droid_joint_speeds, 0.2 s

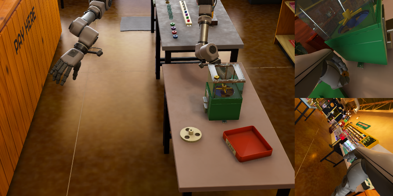R joints 25 6 67 156 37 -161, 685 -275 284, 31 -29 -90, 92 -15 37, 96, tips 15 -12 123, 26 105 124, 5 106 125, -16 106 122, -40 102 103. L joints -17 6 63 -49 -39 100, 259 400 43, -2 3 -100, -48 -88 -1, 15, tips 14 -32 124, 22 -61 125, 5 -62 125, -12 -43 56, -28 -40 51. Torso joints 672. Base. Camera 1967 384 1179, -79 -18 -58, -22 98 -1

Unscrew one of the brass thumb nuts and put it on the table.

[0.00, 0.00, 0.00, 0.00, 0.00, 0.00, 0.00, 0.000, 0.000, 0.000, 0.000, 0.000, 0.000, 0.000, 0.000, 0.000, 0.000, 0.000, 0.000, 0.000, 0.000, 0.000, 0.21, 0.01, -0.60, -0.42, 0.30, 0.45, 0.99, 0.000, 0.000, 0.000, 0.000, 0.000, 0.000, 0.000, 0.000, 0.000, 0.000, 0.000, 0.000, 0.000, 0.000, 0.000, 0.000, 0.000, 0.000, 0.00]
